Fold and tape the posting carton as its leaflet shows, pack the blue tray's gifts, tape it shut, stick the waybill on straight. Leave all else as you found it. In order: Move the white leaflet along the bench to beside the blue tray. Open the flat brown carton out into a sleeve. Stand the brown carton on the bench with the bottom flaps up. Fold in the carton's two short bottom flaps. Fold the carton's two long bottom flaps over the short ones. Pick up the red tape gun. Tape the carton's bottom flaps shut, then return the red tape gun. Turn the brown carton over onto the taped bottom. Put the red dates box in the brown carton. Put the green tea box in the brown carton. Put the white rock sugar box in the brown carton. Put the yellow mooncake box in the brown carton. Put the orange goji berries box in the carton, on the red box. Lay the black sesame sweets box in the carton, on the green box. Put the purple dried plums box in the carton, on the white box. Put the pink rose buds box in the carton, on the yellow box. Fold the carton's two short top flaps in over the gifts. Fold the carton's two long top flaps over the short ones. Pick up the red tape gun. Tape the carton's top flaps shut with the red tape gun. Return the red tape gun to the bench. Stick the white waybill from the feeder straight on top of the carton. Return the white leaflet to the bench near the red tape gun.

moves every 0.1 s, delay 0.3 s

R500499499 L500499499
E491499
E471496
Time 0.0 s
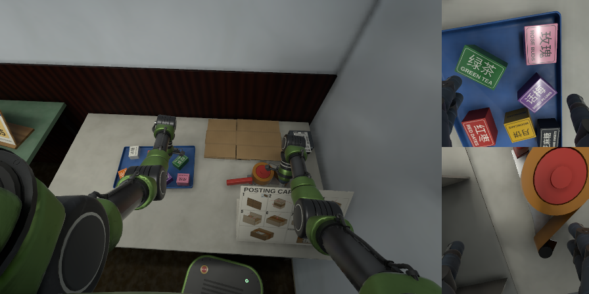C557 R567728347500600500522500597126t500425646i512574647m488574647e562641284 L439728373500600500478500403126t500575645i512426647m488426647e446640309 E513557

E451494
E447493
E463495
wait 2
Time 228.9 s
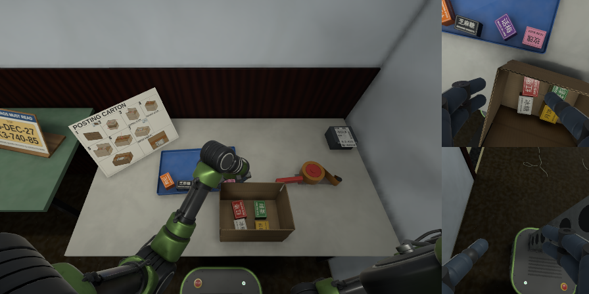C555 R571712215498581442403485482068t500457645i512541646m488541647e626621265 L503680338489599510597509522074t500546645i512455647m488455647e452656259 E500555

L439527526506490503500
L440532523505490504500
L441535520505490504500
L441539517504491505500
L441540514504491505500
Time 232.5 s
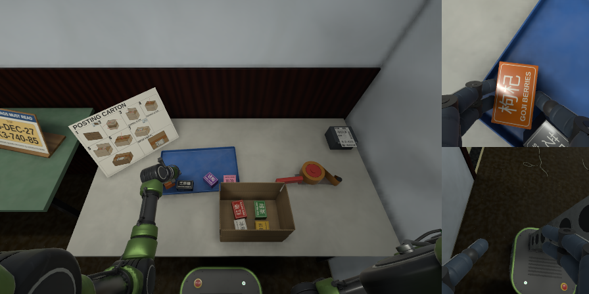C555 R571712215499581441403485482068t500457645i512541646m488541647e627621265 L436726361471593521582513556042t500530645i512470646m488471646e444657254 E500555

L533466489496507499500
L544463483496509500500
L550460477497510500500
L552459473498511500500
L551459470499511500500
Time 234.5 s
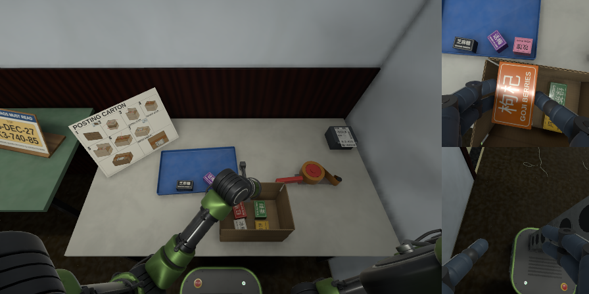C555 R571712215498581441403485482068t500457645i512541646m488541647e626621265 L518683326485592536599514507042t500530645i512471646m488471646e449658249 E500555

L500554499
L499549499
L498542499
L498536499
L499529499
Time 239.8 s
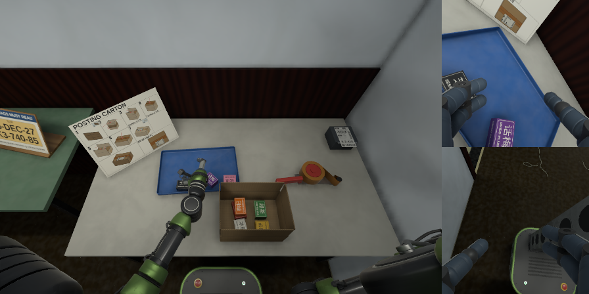C555 R571712215498581442403485482068t500457645i512541646m488541647e626621265 L465705362465562570552450570072t500545645i512456647m488456646e441658236 E500555

L494514494471476494500
L503512493472481492500
L507510493475486492500
L506505495483492494500
hold
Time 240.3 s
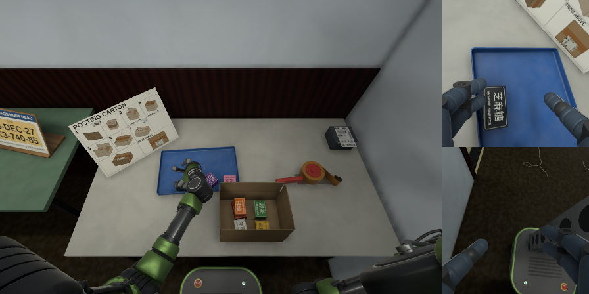C555 R571712215498581441403485482068t500457645i512541646m488541647e626621265 L455713359446581523513481597072t500545645i512456647m488456646e448657253 E500555

hold
hold
hold
hold
hold
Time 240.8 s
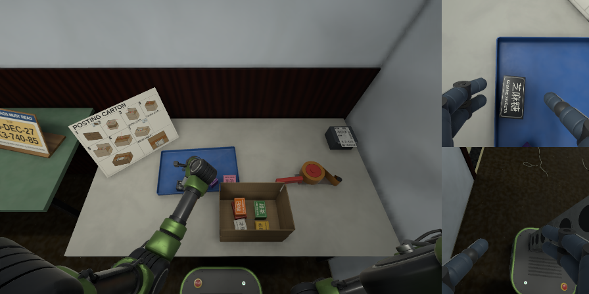C555 R571712215498581441403485482068t500457645i512541646m488541647e626621265 L457715357450586501503500600072t500545645i512456647m488456646e451656259 E500555

L499500499
hold
L498500499
hold
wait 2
L502514499t500495500i500505500m500505500
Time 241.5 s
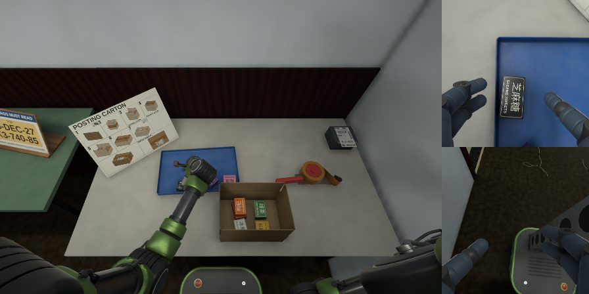C555 R571712215498581441403485482068t500457645i512541646m488541647e626621265 L457715357450587502503500600072t500545645i512456647m488456646e451656259 E500555

L504528499500499499500
L504535499t500495500i500505500m500505500
L503533499t500495500i500505500m500505500
L501529499t500495500i500505500m500505500
L500525499t500495500i500505500m500505500
L499516499t500495500i500505500m500505500
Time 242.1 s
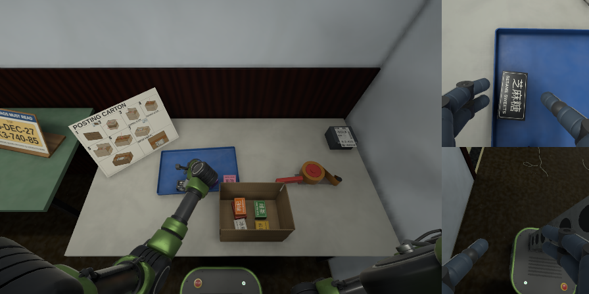C555 R571712215498581441403485482068t500457645i512541646m488541647e626621265 L458724357450587501502500600062t500540645i512461647m488461646e452656262 E500555

Lt500495501i500505500m500500501
L499508498t500495500i500505500m500500501
L499508499t500495500i500505500m500499501
Lt500495500i500505500
Lt500495500i500505500
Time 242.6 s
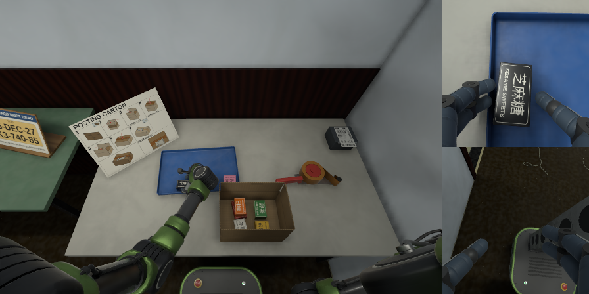C555 R571712215498581442403485481068t500457645i512541646m488541647e626621266 L458731358450587501503501600051t500533645i512467647m488464645e453655265 E500555

Lt500495500i500500499
Lt500497499i500503499m500502502
Lt500494498i500506498m500505501
L499505498t500491497i500509498m500508501
L499492498
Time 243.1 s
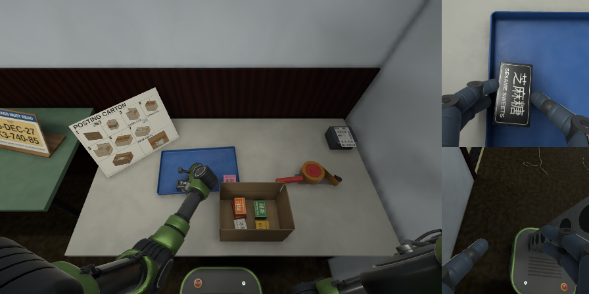C555 R571712215498581442403485482068t500457645i512541646m488541647e626621265 L458731358450587500503502600044t500527646i512471647m488462645e453655265 E500555

L499478499i500509499
L500468502504500500500m500507500
L501465506506501499500t500493498i500509498
L504470512510501498500i500509498m500506499
L507477521514502497500
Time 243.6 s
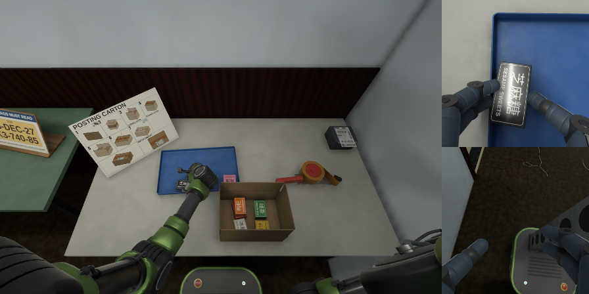C555 R571712215498581441403485482068t500457645i512541646m488541647e626621265 L458726357451587501502501600037t500523644i512473646m488466646e452656262 E500555

L512485532521505494500
L516490541528509491500
L519494538530514487500
L522496529529519485500
L527498515523525484500
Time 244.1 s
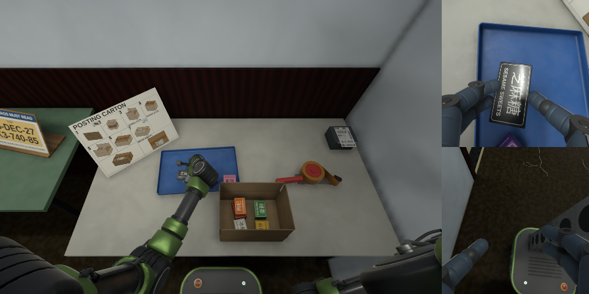C555 R571712215498581442403485482068t500457645i512541646m488541647e626621265 L462716367456587521506479598037t500523644i512473647m488466646e451656260 E500555

L531499502518528484500
L533499492511528486500
L533498487506527489500
L533495486503526491500
L533491485501525494500
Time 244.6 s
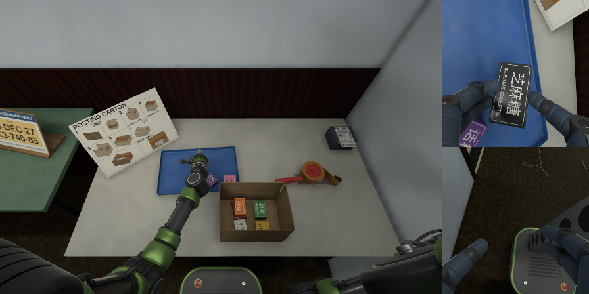C555 R571712215498581442403485482068t500457645i512541646m488541647e626621265 L475714378490578562525442578037t500523644i512473647m488466646e447658251 E500555

L535487485498524496500
L537484484496525498500
L544477484495527501500
L551467485495530504500
L555458486496531508500
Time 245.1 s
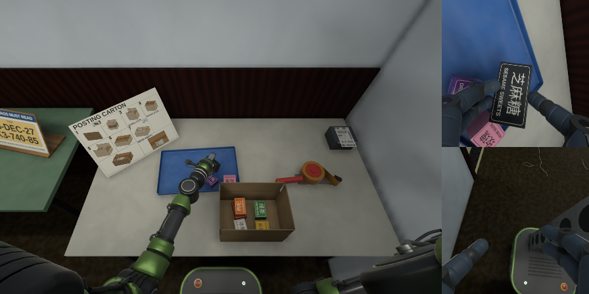C555 R571712215498581441403485482068t500457645i512541646m488541647e626621265 L489711373520575563544436563037t500523644i512473647m488466646e445658247 E500555

L555453487496529512500
L554449486498525515500
L553447484499521517500
L553449478501518518500
L552453470502516519500
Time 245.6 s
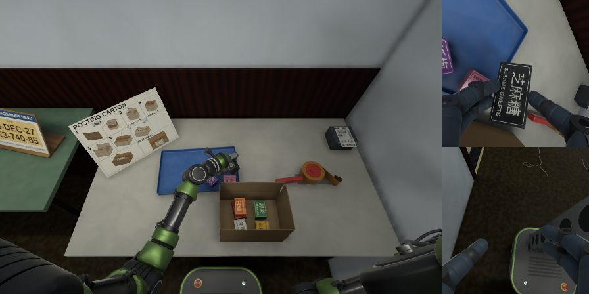C555 R571712215499581441403485482068t500457645i512541646m488541647e626621265 L515695366536583542576447539037t500523644i512473647m488466646e450657256 E500555

L547463458503514520500
L542474447503512520500
L531492438502511519500
L520507434501510518500
L507521443500509515500
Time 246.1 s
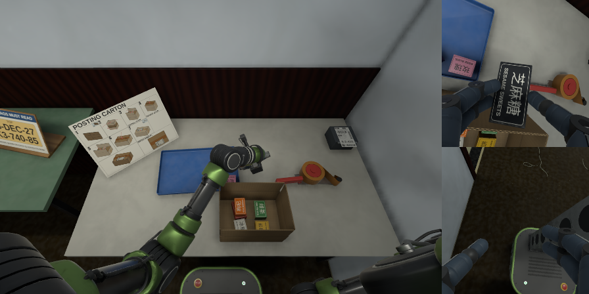C555 R571712215498581441403485482068t500457645i512541646m488541647e626621265 L537676352520591537595473516037t500523644i512473647m488466646e460655263 E500555

L500528457500506511500
L497538473499504507500
L497547483499502505500
L498554491t500493499i500510498m500505500
L498557496500501501500i500511497m500503500
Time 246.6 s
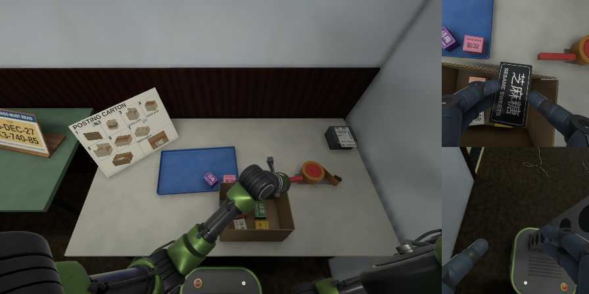C555 R571712215498581442403485482068t500457645i512541646m488541647e626621265 L543682329502593537600497503037t500523644i512473647m488466646e459656256 E500555

L499553499
L499548499t500494499i500513497m500503500
L499541499
L499536499
L499529499t500492498i500514496
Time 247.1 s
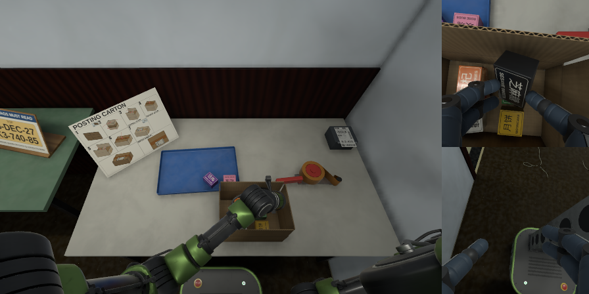C555 R571712215498581441403485482068t500457645i512541646m488541647e626621265 L543706326499593536600500501032t500521644i512473647m488473646e457657253 E500555

L498525499
L498519500
L499513502
hold
Lt500495499i500506500m500503500
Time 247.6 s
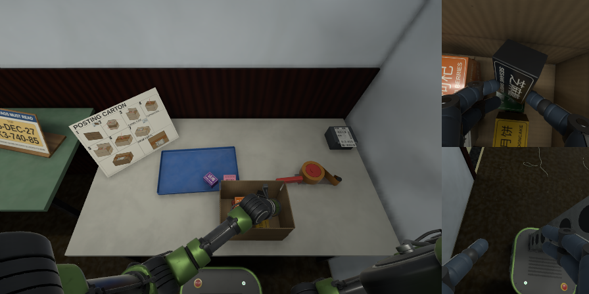C555 R571712215499581442403485481068t500457645i512541646m488541647e626621266 L544718326500593537600500501031t500521645i512472646m488475646e457657255 E500555

Lt500496499m500504499
Lt500496499i500503500
Lt500496499i500504499m500503499
L499498498m500503500
Lt500497500i500503500
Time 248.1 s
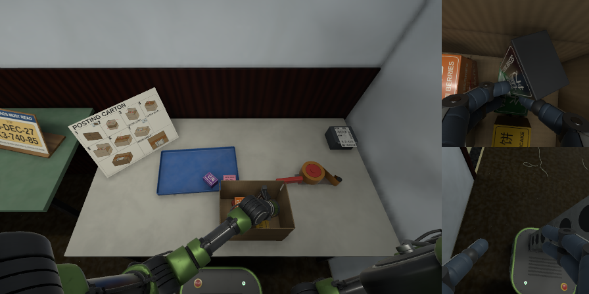C555 R571712214498581441403485482068t500457645i512541646m488541647e626621264 L543722326500593536600500501014t500512643i512486645m488477645e457656254 E500555

Li500503500m500502500
Lt500498500i500503500m500502500
Lt500497500i500504500m500503500
Li500504499
Lt500497500i500504499m500502500
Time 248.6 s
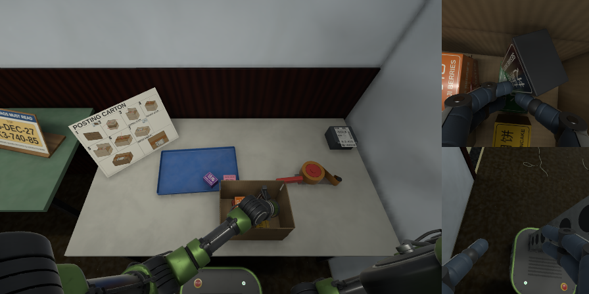C555 R571712215498581441403485482068t500457645i512541646m488541647e626621265 L543721326500593536600500501006t500508642i512489645m488481645e457656254 E500555

Lt500501500i500501499m500500501
Lt500514503i500488502m500491501
Lt500529504i500473503m500481502
Lt500532502m500478501
Lt500523501i500478501
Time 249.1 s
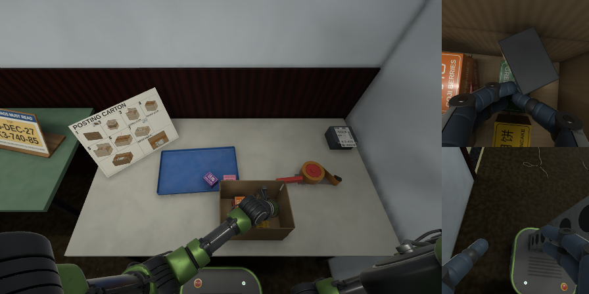C555 R571712215498581441403485482068t500457645i512541646m488541647e626621265 L543721326500593536600500501001t500506642i512492644m488483645e457656254 E500555

hold
Li500493499
hold
hold
hold
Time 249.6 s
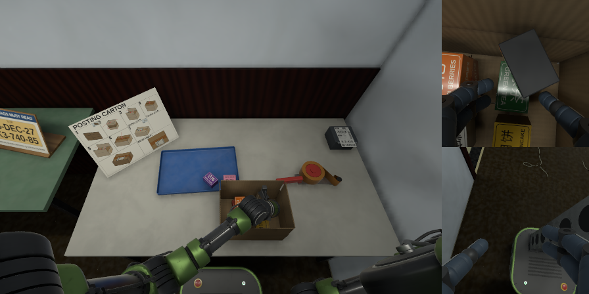C555 R571712215498581441403485482068t500457645i512541646m488541647e626621265 L543721326500593536600500501061t500540646i512463647m488461647e457656254 E500555

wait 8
L499498499501499500500
L500495499504498500500
L500492498506497500500
L500490498507497500500
L500489499508496500500
L500489499508496500500
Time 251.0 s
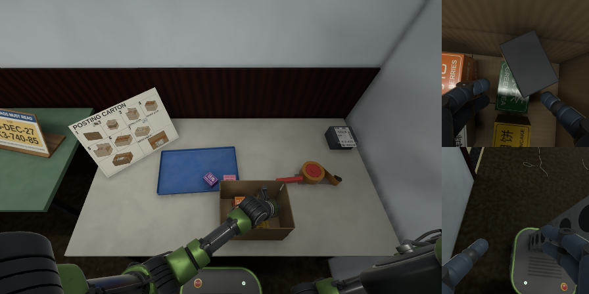C555 R571712215498581441403485482068t500457645i512541646m488541647e626621265 L543720326499592539600500502064t500541646i512460646m488460646e457657253 E500555

L500490499508496501500
L500490499508496501500
L500491500507497500500
hold
L499497499
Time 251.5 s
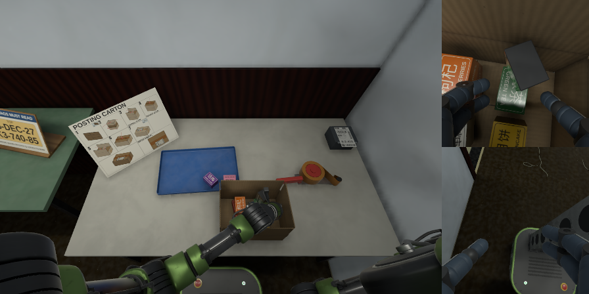C555 R571712215498581441403485482068t500457645i512541646m488541647e626621265 L543716326496587549600500508064t500541646i512460646m488460646e456657251 E500555

hold
hold
L499500499
hold
hold
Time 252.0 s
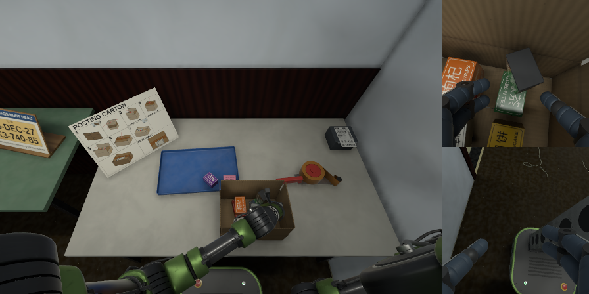C555 R571712215498581441403485482068t500457645i512541646m488541647e626621265 L544714326495585553599500510064t500541646i512460646m488460646e455657251 E500555

L499500500
hold
hold
L499500499
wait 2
L500499503502498500500t500497499i500503500m500503500
L501499508505496501500i500502500m500502500
L501499511506494501500t500498500i500503500m500503500
L501499512507494501500t500497500i500503500m500503500
L501499512507494501500t500500501i500501500m500501500
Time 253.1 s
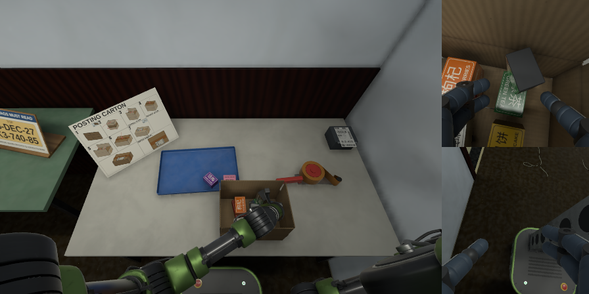C555 R571712215498581441403485482068t500457645i512541646m488541647e626621265 L544715327494584554599500511061t500539645i512461646m488461647e456657251 E500555

L501499511506495501500
L501498507504497500500t500501500
hold
L499499500
hold
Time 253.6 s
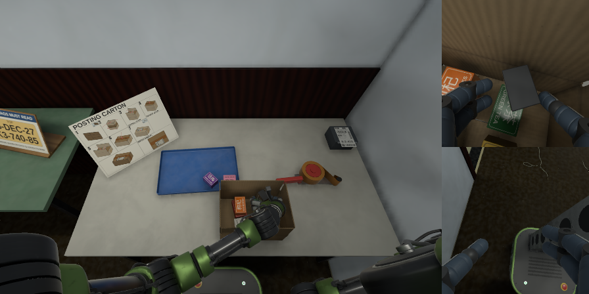C555 R571712215498581441403485482068t500457645i512541646m488541647e626621265 L544714332488578561598500520058t500538646i512463646m488463647e460656253 E500555

hold
Lt500495500i500505500m500505500
hold
Lt500495500i500505500m500505500
Lt500495500i500505500m500505500
Lt500495500i500505500m500505500
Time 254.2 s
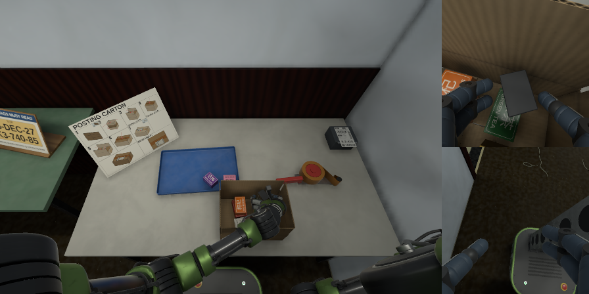C555 R571712215498581441403485482068t500457645i512541646m488541647e626621265 L544714333488578562598499520054t500536646i512465646m488465647e460656253 E500555

Lt500495500i500505500m500505500
Lt500495500i500505500m500505500
Lt500495500i500505500m500505500
Lt500495500i500505500m500505500
Lt500498500i500505500m500505500
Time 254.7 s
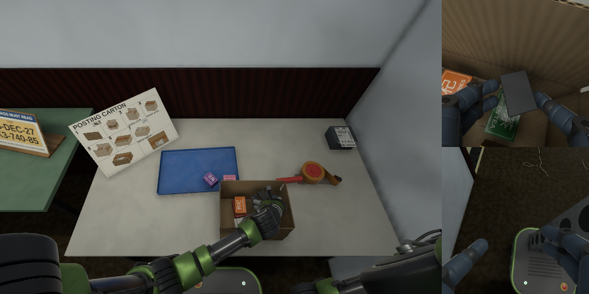C555 R571712215498581441403485482068t500457645i512541646m488541647e626621265 L544714333488578562598500520038t500528646i512473646m488473647e460656253 E500555

Lt500501500i500499500m500505500
Lt500501500i500499500m500505500
Lm500505500
Lm500505500
Lt500496499i500503499m500502499
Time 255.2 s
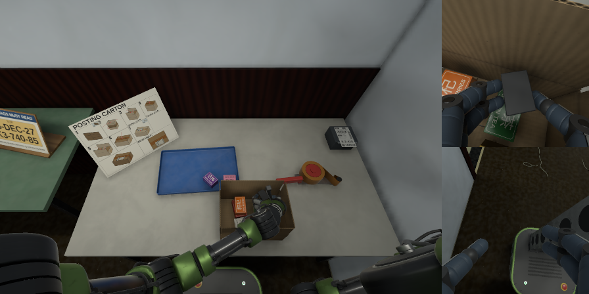C555 R571712215498581441403485482068t500457645i512541646m488541647e626621265 L544714333488578562598500520031t500526646i512475647m488480647e460656253 E500555

Lt500491497i500506498m500504498
Lt500487496i500509498m500507497
Li500509498m500509497
Lm500510497
hold
hold
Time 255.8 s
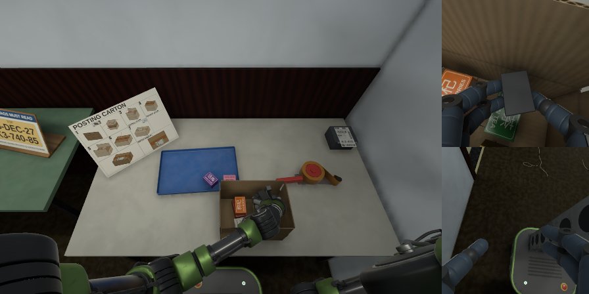C555 R571712215498581441403485482068t500457645i512541646m488541647e626621265 L544714333487578561598500520027t500523645i512477646m488481647e460656253 E500555

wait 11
L499497499
L498492497499500500500
L497487496496500499500
L497482495494500499500
L495479495492501498500
L494476494490501498500
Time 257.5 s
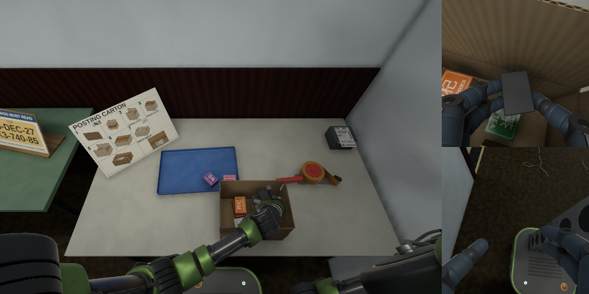C555 R571712215498581441403485482068t500457645i512541646m488541647e626621265 L544713333488578561598500520027t500523645i512477646m488482647e459656253 E500555

L493474493488502498500
L493473493487502498500
L494478494489502498500
L496486496
L498494498
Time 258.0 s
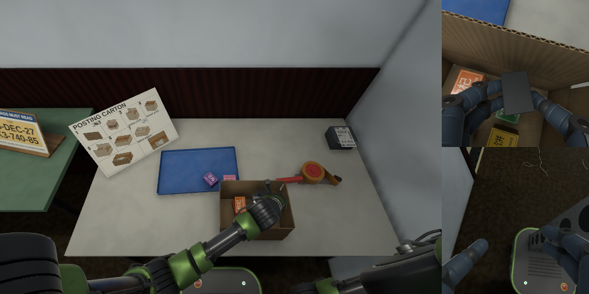C555 R571712215498581441403485482068t500457645i512541646m488541647e626621265 L542703330491587549598500519027t500523645i512477646m488482647e457657253 E500555

L499498499499500500500
hold
hold
hold
L496481497496500499500
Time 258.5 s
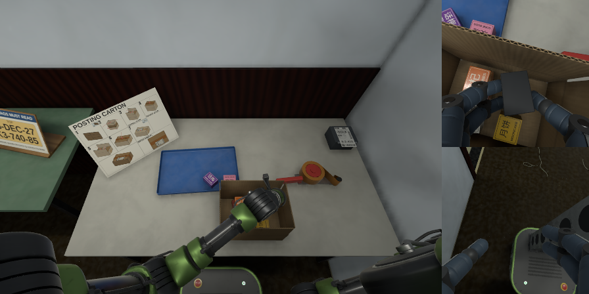C555 R571712215498581441403485482068t500457645i512541646m488541647e626621265 L541699329493591542598500517027t500523645i512477646m488482647e457657253 E500555

L493464495492499498500
L491451494489498498500t500491498i500509497m500511496
L490450494488498498500
L488452495488498498500
L484458497487498498500
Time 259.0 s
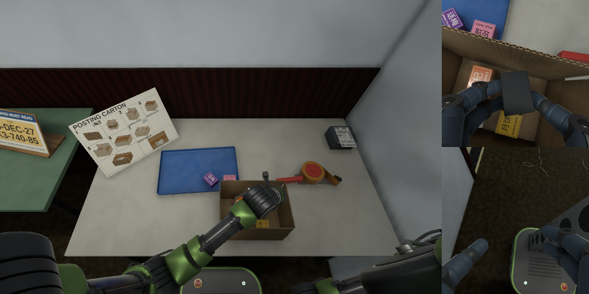C555 R571712215498581441403485482068t500457645i512541646m488541647e626621265 L540691328494593536598499518027t500523645i512477646m488482647e458656254 E500555

L477469499485499498500
L468480501483499498500
L453488505479498495500
L440491509476496492500
L431494510475494488500
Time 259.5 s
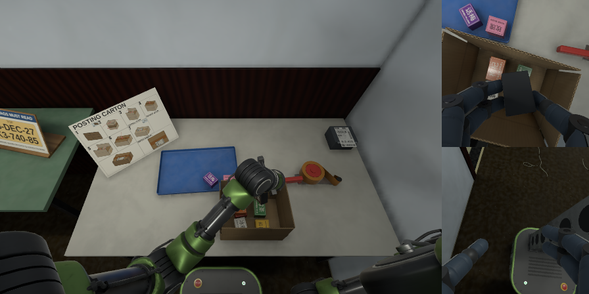C555 R571712215498581441403485482068t500457645i512541646m488541647e626621265 L533674326497599516598500520027t500524645i512478646m488482646e460655260 E500555

L428496508475493486500
L427502504477491484500
L428508500478489484500
L431519496480487484500
L435528493481487484500
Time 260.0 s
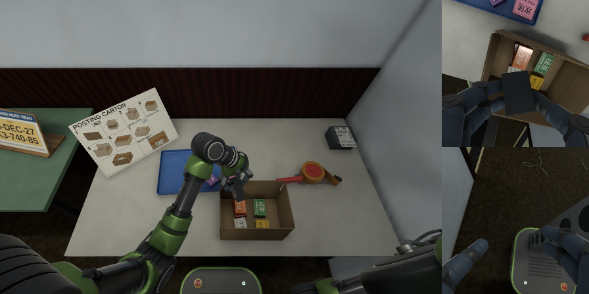C555 R571712215498581441403485482068t500457645i512541646m488541647e626621265 L507671329513597481596493529027t500524645i512478646m488482646e451656262 E500555

L441539490482487485500
L447546487483487487500
L454553485485488489500
L458556484487489490500
L460557482488489490500
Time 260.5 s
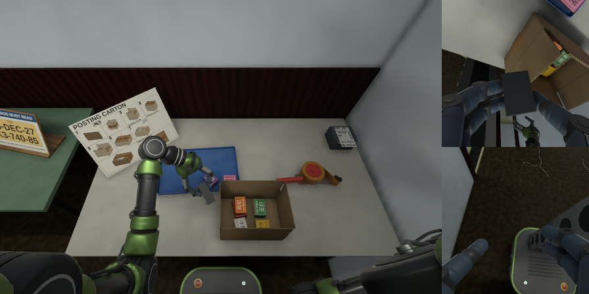C555 R571712215498581442403485482068t500457645i512541646m488541647e627621265 L478682327542581459584481550027t500524645i512478646m488482646e444657255 E500555

L462555482490489490500
L467548485492491491500
L473540489495493493500
L482535493497495495500
L488534496499497497500
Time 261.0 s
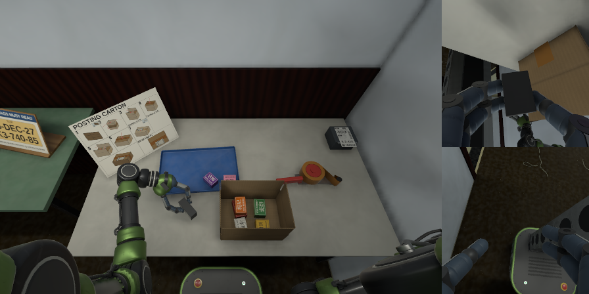C555 R571712215498581442403485482068t500457645i512541646m488541647e627621265 L461706319563562454570479569027t500524645i512478646m488482646e441657254 E500555

L494535497
L497534499
L499531499
L500526500
L500521499
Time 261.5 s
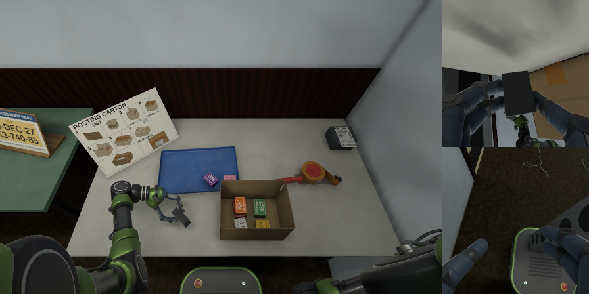C555 R571712215498581442403485482068t500457645i512541646m488541647e627621265 L454722317570556456564477574027t500524645i512478646m488482646e437656260 E500555

L500515499
L499509499
hold
hold
hold
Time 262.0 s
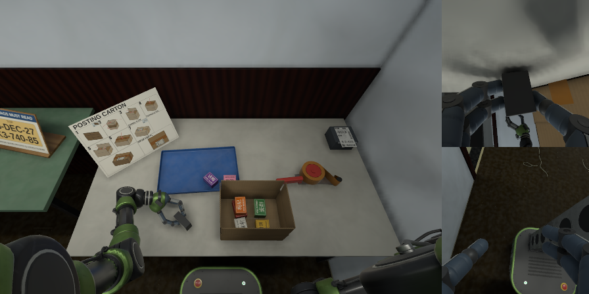C555 R571712215499581441403485482068t500457645i512541646m488541647e627621265 L454732317570556456564478573027t500524645i512478646m488482646e434655265 E500555

L500500499t500492498i500506499m500507498
L500501500t500497499i500502499m500502499
Lt500501500i500499500m500499500
Lt500502500i500498500m500498500
L500499499t500503500i500497500m500497500
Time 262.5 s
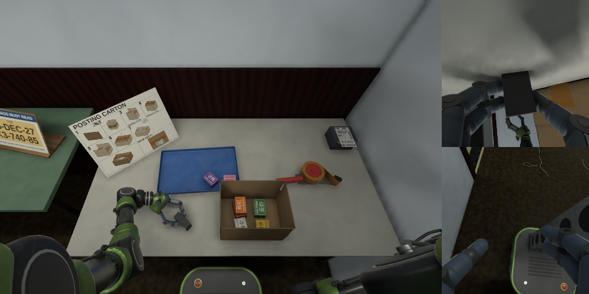C555 R571712215499581441403485482068t500457645i512541646m488541647e627621265 L454734317570557456564478573027t500524645i512478646m488482646e434655266 E500555

Lt500504500i500495500m500496500
L500498499t500511500i500486501m500485500
L500498499500499501500t500509500i500485501
L501498498502499507500t500506500i500485501
L502498497504498514500i500487500
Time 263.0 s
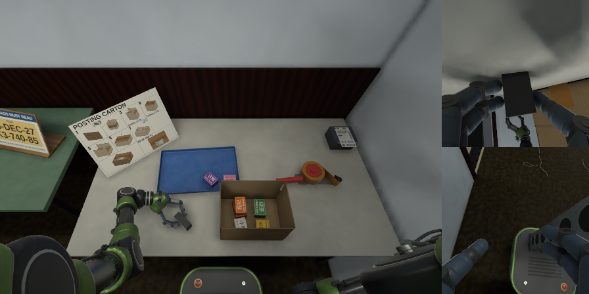C555 R571712215499581441403485482068t500457645i512541646m488541647e627621265 L454733317570556456564478573039t500530645i512473646m488476647e434655266 E500555

L504497496505497519500i500489500
L504497496506497520500
L504496496506497520500i500498501
L504497497507497520500i500507501
L504497497508497520500i500509500
